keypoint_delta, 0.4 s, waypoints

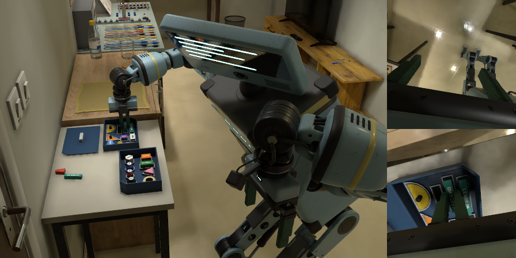R -280 833 1414, 0 100 0, 99 0 17, 12. L 140 545 569, 0 100 0, -37 0 93, 110. Base. Camera 1641, 0 52 86, 100 0 0

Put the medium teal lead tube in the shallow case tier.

R500504500490500498510500502 L500500500 B500500500
